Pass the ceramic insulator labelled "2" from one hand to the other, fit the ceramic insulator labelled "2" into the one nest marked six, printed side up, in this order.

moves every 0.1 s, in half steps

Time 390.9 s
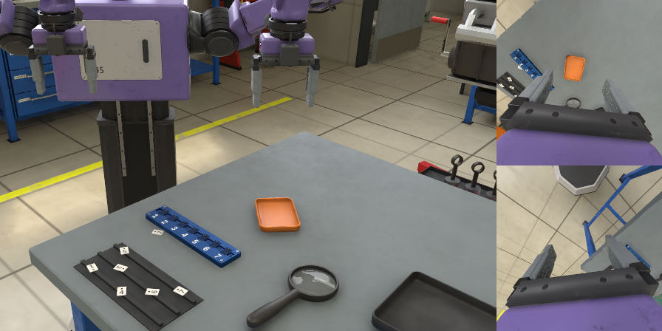C526 R407586507500600500599500511094e325527524 L518583487500600500599500510094e545538566

hold
R505504494498506499500 L498502499500504500500
R513510488497518497460 L494506495500512500460
R526520472497534495460 L489512491500524500460
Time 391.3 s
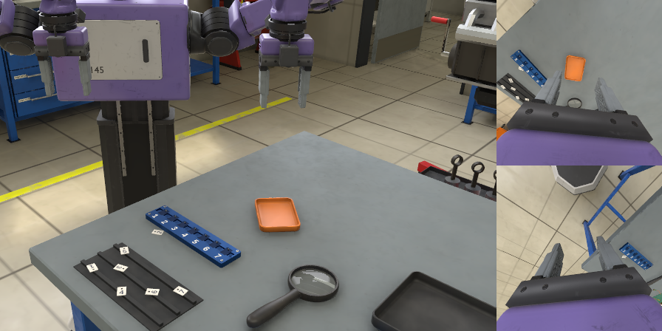C526 R408587506501600499600499505054e326527524 L517583487500600500600500507054e544538566

R538528461495548490466 L486518486500536500466
R550536448495562488500 L481522482500546500500
R558540441492570485500 L478526479500552500500
R562544437493578484500 L477526478500556500500
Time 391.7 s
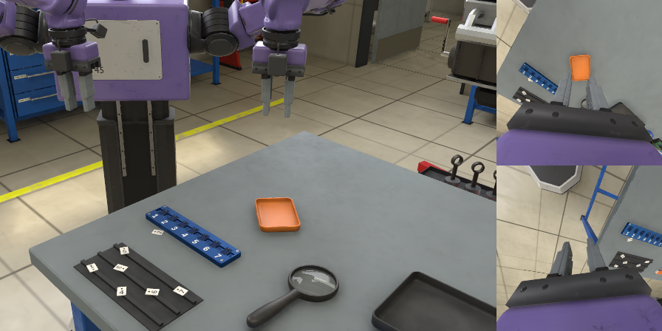C526 R417593497506600494595493470030e331529519 L514587484500600500598500480030e544539563

R566544435493580481500 L475528476500558500500
R566544435495580478500 L475526476500558500500e496518471
R566542435497580476500 L475528476500560500500
R564542434498580475500 L477528478499558502500
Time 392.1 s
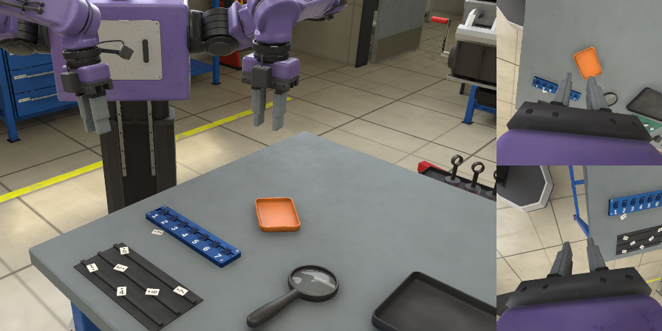C526 R428601486514598488570482431030e339532513 L510592480501600500585500448030e543541557

R564540434501580474500 L477528478499558502500
R565540432502578473500 L475528476499558502500
R564540434503578471500 L475528476500560500500
R564542434503578471500 L475528476500560500500
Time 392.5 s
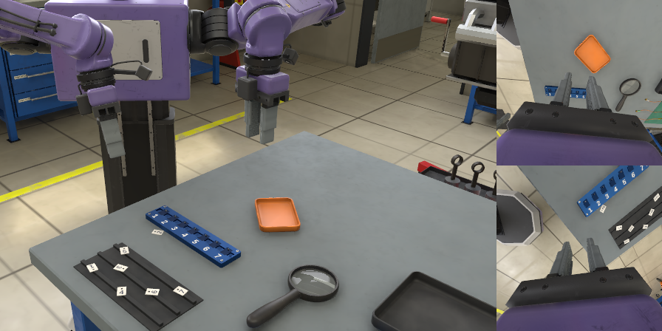C526 R439607475521596481528476407030e347538508 L506597476500600500562500422030e541544552

R564544434505578470500 L475528476500558500500
R566546435506578468500 L476526479500558500500e492520472
R566546435509576465500 L474528478500558500500
R566550435510576464500 L477528478497558500500
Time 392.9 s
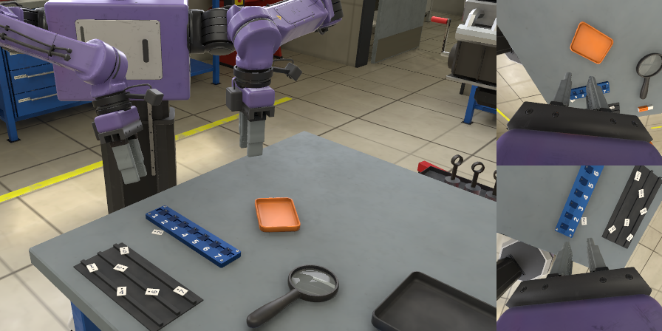C526 R450615464528593475480480404030e355546503 L502601472500600501532501405030e540546547

R564552434510574464500 L475528476499558502500
R560554438511568465500 L475528476499558502500
R552552445509560468500 L475528476500558500500
R542548457509546474500 L475528476498558499500
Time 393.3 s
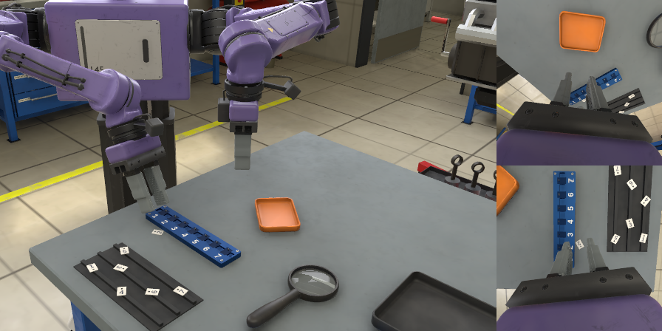C526 R460624454534589469443494418030e364556501 L498606468500600500498500400030e537549542

R529544469506534481500 L474526478498558499500e486524473
R518534481503520487500 L477524481500556500500
R508524491 L480522483499550502500
R504512495500504497500 L485518484499540502500
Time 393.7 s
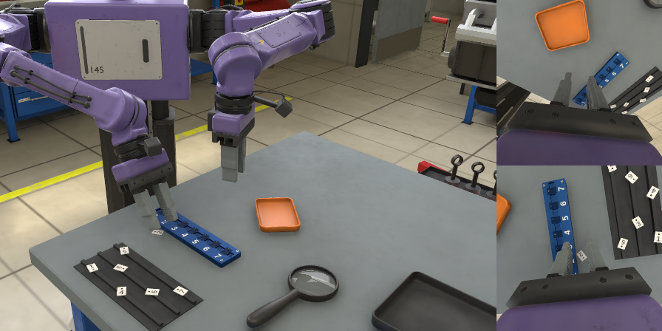C526 R464630451537587467433500426030e368562500 L495611464500600500466500406030e535553538

R501506498 L488514487499530502500
L491510492500520500500
L495506496500512500500
L497502497
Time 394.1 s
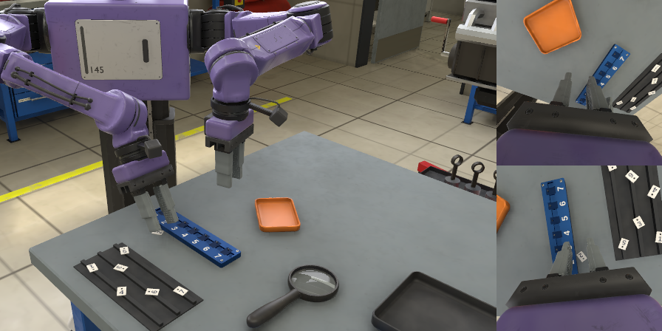C526 R464631451537587466433500426030e368562500 L493612463500600500455500411030e534554536

hold
hold
hold
R500500497500502500497
R502502494500504500500
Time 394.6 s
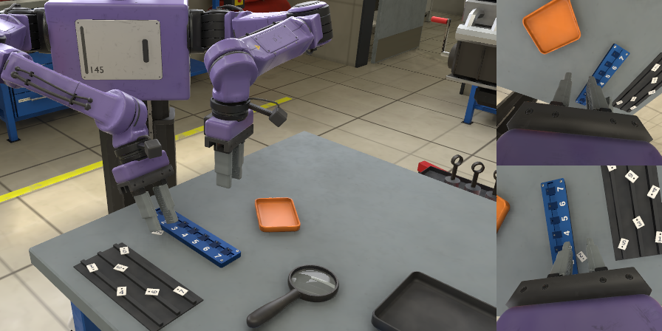C526 R464631451537587466432500426027e368562500 L493612462500600500455500411030e534554536

R505504494
R504508495500502500497 L500500500500502500500
hold
R500506500500500500497
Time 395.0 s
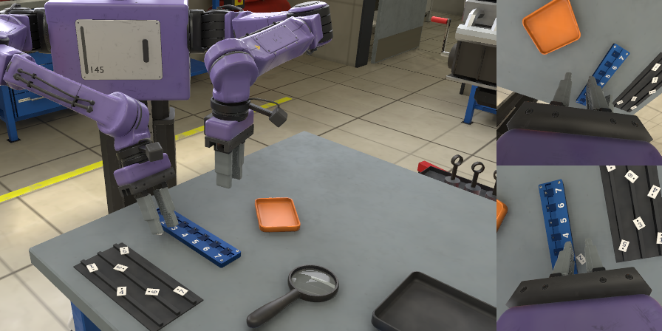C526 R464632450536587466431500427021e369563500 L493612462500600500454500411030e534554536

R500508500
R500514500500500500497
R500516500
R500516500500500500497
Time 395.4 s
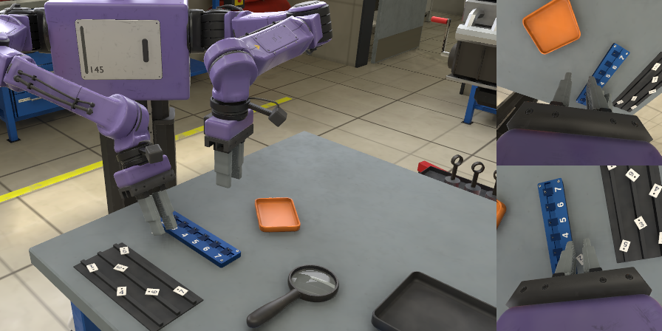C526 R465633450537586466431500427015e370564500 L493612463500600500454500411030e534554536

R500518500
R498520499502500501497
hold
R497520497500500503497
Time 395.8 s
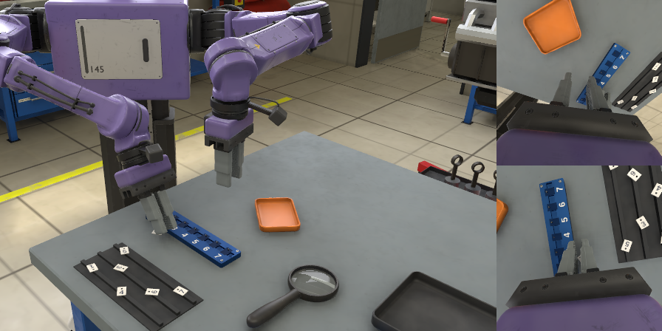C526 R465633451538586466432501427010e369564500 L493612463500600500454500411030e534554536

hold
R494520495500502503497
hold
R492520491500502503497
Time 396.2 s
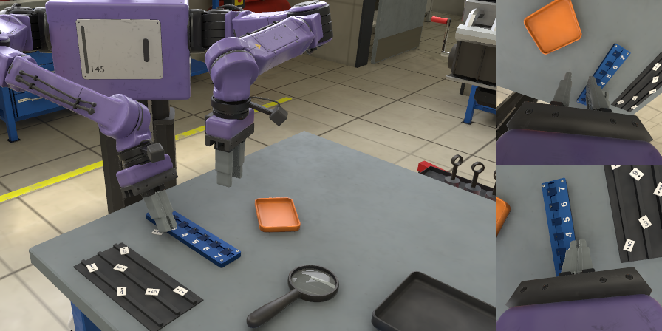C526 R466633451538586466432501427000e369564500 L493612463500600500454500411030e534554536

L498502496
R491518489
R492508491
R494496492
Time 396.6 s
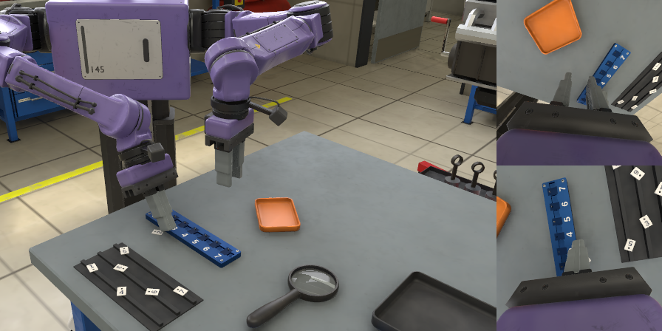C526 R466633451538586466431502427000e369564500 L493612463500600500454500411030e534554536

R492492491
R492490491
R495494496
R497500500 L500498503
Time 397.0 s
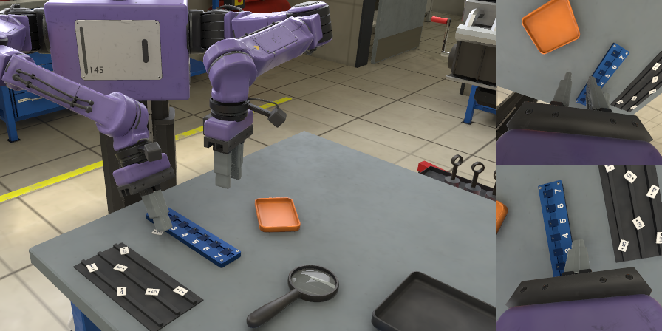C526 R464631450537586466431500428000e369563500 L493612462500600500454500411030e534554536

R499508502 L502500501
R500514500
R500516500
R500516500
